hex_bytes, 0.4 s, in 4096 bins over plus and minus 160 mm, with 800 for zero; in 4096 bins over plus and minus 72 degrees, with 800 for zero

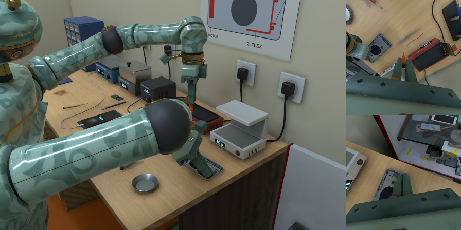R 86 512 635, 58 78 -21, -32 -2 -95, 2. L 54 371 832, 0 100 0, 25 0 97, 10. Base. Camera 529, -1 46 89, 100 2 0

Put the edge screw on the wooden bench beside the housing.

81B8007D8800800800F35800800800800800800FFF800800800
